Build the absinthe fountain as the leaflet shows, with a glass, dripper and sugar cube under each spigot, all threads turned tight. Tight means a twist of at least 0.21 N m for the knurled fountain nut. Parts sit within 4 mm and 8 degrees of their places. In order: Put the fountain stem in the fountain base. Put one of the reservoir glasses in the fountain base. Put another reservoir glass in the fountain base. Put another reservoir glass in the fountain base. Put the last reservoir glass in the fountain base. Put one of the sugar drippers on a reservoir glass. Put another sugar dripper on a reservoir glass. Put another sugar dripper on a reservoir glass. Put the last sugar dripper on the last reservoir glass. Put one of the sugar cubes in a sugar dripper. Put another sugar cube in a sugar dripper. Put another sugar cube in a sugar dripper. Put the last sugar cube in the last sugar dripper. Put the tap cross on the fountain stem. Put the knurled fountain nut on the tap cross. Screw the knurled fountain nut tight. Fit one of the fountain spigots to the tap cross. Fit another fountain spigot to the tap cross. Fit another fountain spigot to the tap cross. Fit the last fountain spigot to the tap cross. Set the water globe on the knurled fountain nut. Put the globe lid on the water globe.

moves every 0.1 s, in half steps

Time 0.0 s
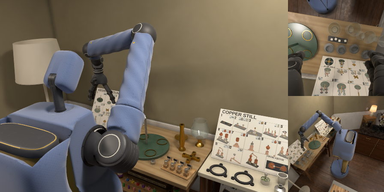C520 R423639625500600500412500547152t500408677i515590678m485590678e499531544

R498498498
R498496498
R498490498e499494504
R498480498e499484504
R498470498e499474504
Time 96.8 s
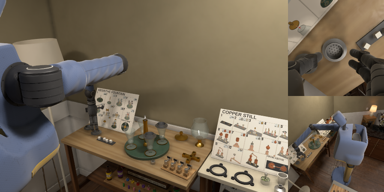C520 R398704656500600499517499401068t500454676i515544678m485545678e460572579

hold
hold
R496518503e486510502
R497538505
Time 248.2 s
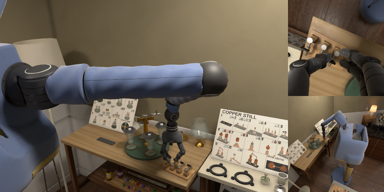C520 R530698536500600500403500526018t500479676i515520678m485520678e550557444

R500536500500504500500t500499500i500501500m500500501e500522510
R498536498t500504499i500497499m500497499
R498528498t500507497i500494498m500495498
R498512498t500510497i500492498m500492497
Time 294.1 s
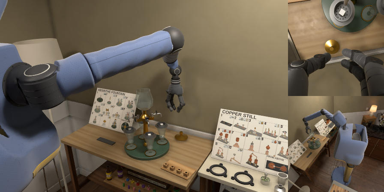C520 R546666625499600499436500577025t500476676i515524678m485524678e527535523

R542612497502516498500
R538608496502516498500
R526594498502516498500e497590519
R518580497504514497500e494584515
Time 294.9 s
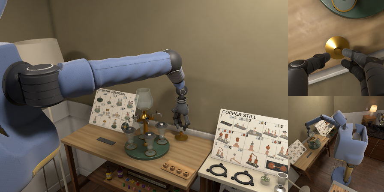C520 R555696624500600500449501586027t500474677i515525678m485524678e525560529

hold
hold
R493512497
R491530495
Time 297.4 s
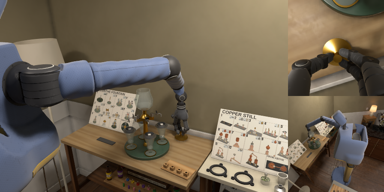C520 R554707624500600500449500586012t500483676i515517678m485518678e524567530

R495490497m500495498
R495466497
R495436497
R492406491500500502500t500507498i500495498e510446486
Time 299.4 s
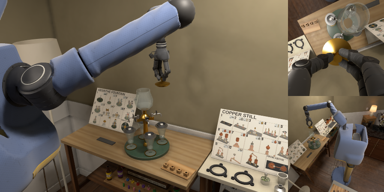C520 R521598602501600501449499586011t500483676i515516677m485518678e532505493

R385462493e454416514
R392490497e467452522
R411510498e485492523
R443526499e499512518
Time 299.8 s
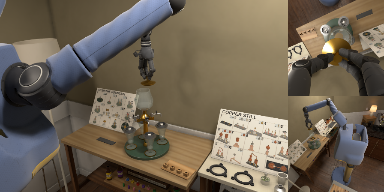C520 R500598602501600500449500586011t500483676i515516677m485518678e525493496

R471530499
R486518498
R491504497
hold
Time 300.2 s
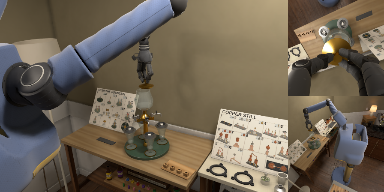C520 R499602602500600500449500586011t500483676i515516677m485518678e526495497

hold
hold
hold
R483504495
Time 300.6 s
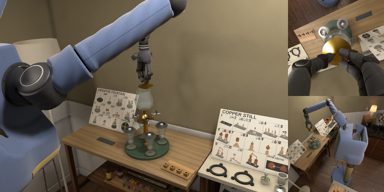C520 R498602602500600500449500586011t500483676i515516677m485518678e526495498

R470510489502500498500
R472516490
R483518495
R491516497
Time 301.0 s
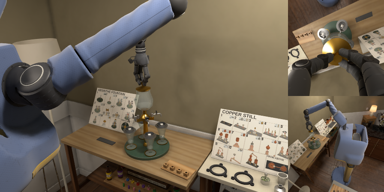C520 R494606601501600501449500586011t500483676i515516677m485518678e526496498

R496514499i500495498m500492497
R498506498
hold
hold
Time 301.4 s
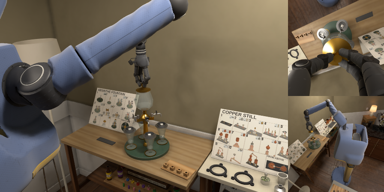C520 R494608601501600501449500586011t500483676i515516677m485517678e527497498

hold
Rt500506498i500496499m500494498
R498496498t500502499i500499499m500498499
Rt500499500i500501500m500501500
Rt500498500i500502500m500502500
R496496499t500497500i500503500m500503500
Rt500496500i500504500m500504500
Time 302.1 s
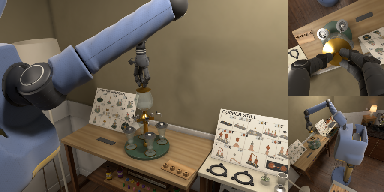C520 R494607601501600501449500586017t500480676i515519677m485520678e527497498

Rt500487500i500514500m500513500
R496492499t500480500i500521500m500520500
R496474499t500481500i500518501m500517500
R493454495e492480491
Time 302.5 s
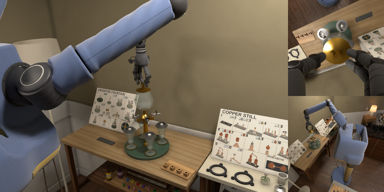C520 R494606601501600501449500586050t500463677i515536678m485536678e527497498

R473448484e492474487
R448452470i500502500e485462484
R426458457e479452481
R410466448e483462483
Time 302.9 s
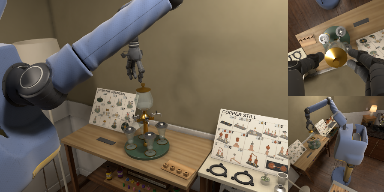C520 R482595594501600501449500586060t500458677i515540678m485540678e523488494

R403472443e491476485
R403474441498500502500e494484489
R406476445e495486493
R412480448e493488497
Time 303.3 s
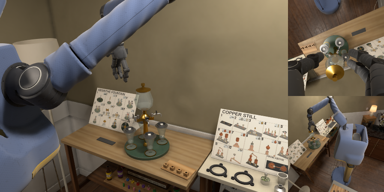C520 R465591584501600501449500586060t500458677i515540678m485540678e520482491

R422482454e492490499
R435488464e494494503
R458500477
R478510487
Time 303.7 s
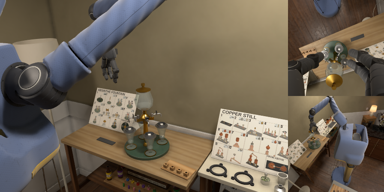C520 R452589576501600501449500586060t500458677i515540678m485540678e518479492

R491510495
hold
R495498497
hold
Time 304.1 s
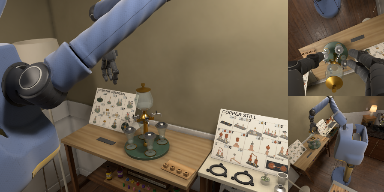C520 R451590575500600500449500586060t500458677i515540678m485540678e519480492

hold
hold
hold
hold
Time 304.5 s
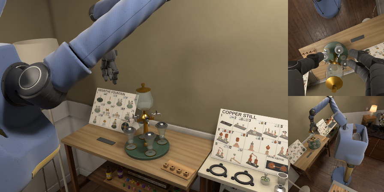C520 R451590575500600501449500586060t500458677i515540678m485540678e519480492

hold
hold
hold
hold
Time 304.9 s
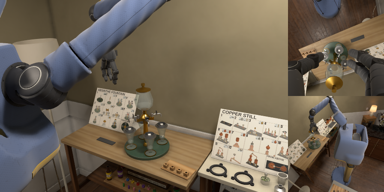C520 R451590575500600500449500586060t500458677i515540678m485540678e519480492

hold
hold
hold
hold
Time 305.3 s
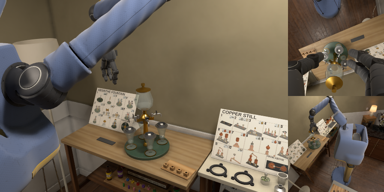C520 R451590575500600500449500586060t500458677i515540678m485540678e519480492

done
